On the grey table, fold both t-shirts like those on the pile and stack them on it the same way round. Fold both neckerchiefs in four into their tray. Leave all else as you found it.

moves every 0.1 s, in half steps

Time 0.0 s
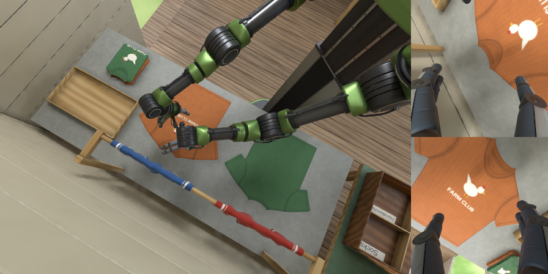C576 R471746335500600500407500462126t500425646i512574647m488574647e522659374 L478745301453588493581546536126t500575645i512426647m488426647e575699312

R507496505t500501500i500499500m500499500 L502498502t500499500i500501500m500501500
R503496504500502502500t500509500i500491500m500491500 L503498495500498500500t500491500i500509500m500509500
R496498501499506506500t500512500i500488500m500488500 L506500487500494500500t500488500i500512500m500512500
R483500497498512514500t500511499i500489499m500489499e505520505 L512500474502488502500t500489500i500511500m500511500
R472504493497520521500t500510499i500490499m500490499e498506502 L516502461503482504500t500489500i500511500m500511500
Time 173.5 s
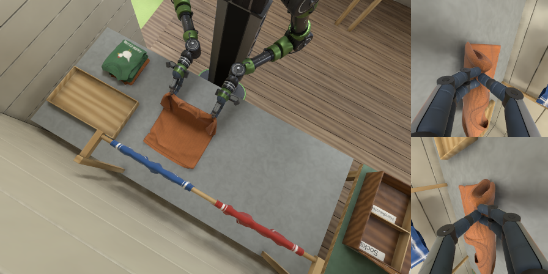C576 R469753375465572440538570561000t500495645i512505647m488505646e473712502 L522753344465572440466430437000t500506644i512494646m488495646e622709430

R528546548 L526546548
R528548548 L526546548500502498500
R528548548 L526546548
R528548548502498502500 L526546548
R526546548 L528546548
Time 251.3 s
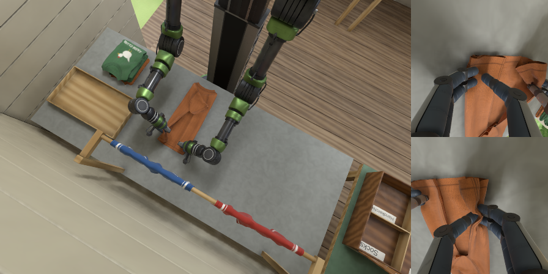C576 R455774329510599494413512547000t500491645i512505647m488503647e468717420 L483782306465592519419460543005t500512646i512490647m488489647e558715361

R492470503
R494480503
hold
R498494502
hold
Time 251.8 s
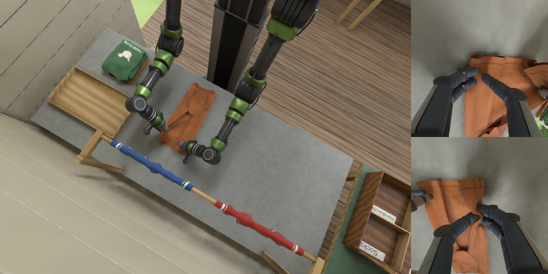C576 R454770329510599494413512547000t500491645i512505647m488503647e468717420 L483782306465592519419460543006t500512646i512490646m488489646e558715361

hold
Lm500498502
hold
Li500497502
hold
R504500499501500504500
R506500499503500508500
R511500496509500515500
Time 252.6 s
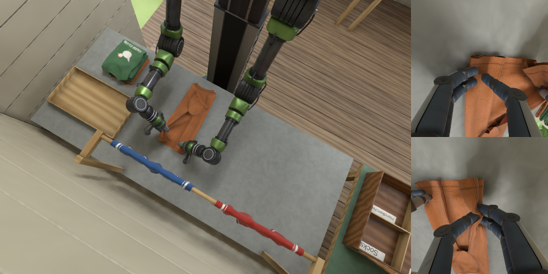C576 R454770329508599495412510547000t500491645i512505647m488503647e468717420 L483782306465592519419460543006t500512646i512489647m488489647e558715361

R515502493514500522500 Li500498501
R521504490517500530500
R525508490520500535500
R527510489523500539500
R529514489523500541500
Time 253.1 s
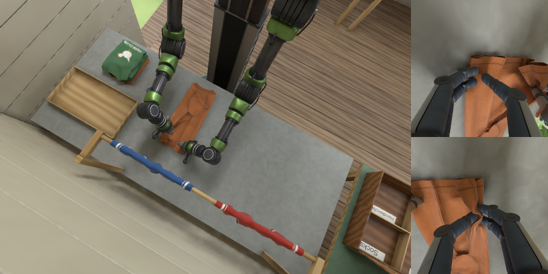C576 R458772327488599507413486547000t500491645i512505647m488503647e471716416 L483782306465592519419460543005t500512646i512490647m488489647e558715361

R529518489523500541500
R529522489523500541500 Li500497500
R527526489523500539500
R525526492521500537500
R521526494518500533500
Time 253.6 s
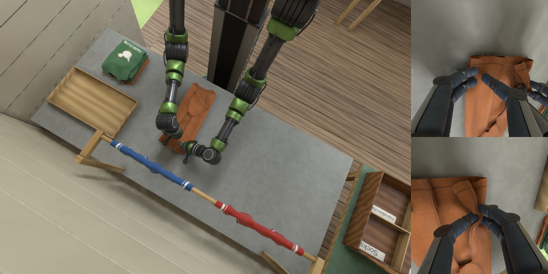C576 R462777325463590522420457542000t500491645i512505647m488503647e476713408 L483782306465592519419460543005t500512646i512489646m488490647e558715361

R517522495515500526500
R512516498509498519500 Lm500498500
hold
hold
Lm500497501
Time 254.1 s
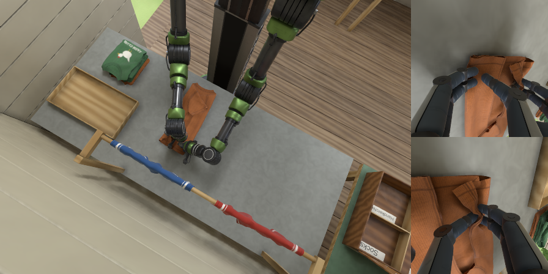C576 R464779325454585526425447539000t500491645i512505647m488503647e479711403 L483782306465592519419460543005t500512646i512489646m488490646e558715361

Li500498502
hold
hold
hold
Li500497501
R498500502
hold
hold
R498500502 Lm500497502
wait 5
Lm500497501
hold
Li500497500
Rt500524486m500480489
R500498502499502496500t500516491i500488493m500488493
R500498502497502494500t500500498i500504498m500505498
